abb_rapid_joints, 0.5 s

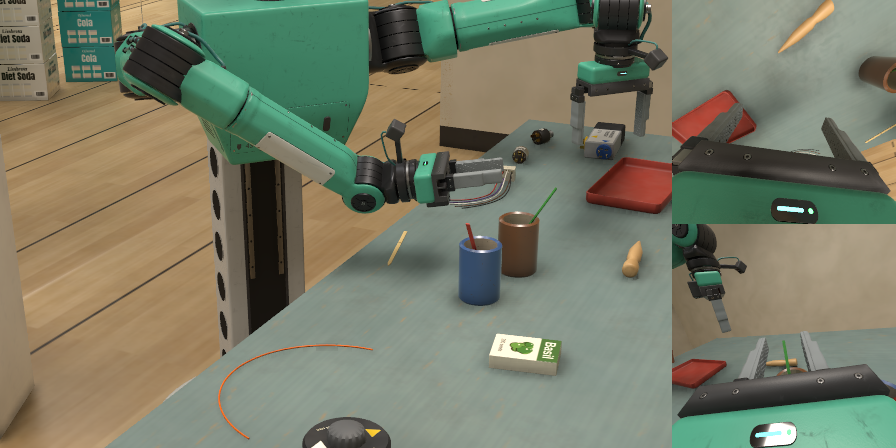R joints 105 9 -127 101 -48 -50 -26, 615 182 168, 50 85 15, 86 -50 0, 45. L joints 117 65 -106 99 102 -97 33, 558 425 184, 0 0 -100, 0 -100 0, 110. Torso joints 553. Camera 2078 -620 738, -87 32 -37, 35 94 -2
T_ROB_R: MoveAbsJ [104.8,8.8,-126.7,101.2,-47.8,-50.4,-25.9], vmax, fine, tool0;
T_ROB_R: g_MoveTo 45.0;
T_ROB_L: MoveAbsJ [117.3,65.5,-105.6,99.1,102.4,-97.4,32.9], vmax, fine, tool0;
T_ROB_L: g_MoveTo 110.0;
Set_torso [552.8];

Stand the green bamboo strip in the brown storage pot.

T_ROB_R: MoveAbsJ [106.4,9.9,-126.3,102.8,-47.0,-49.8,-26.1], vmax, fine, tool0;
T_ROB_L: MoveAbsJ [117.3,65.4,-105.6,99.0,102.4,-97.4,32.8], vmax, fine, tool0;
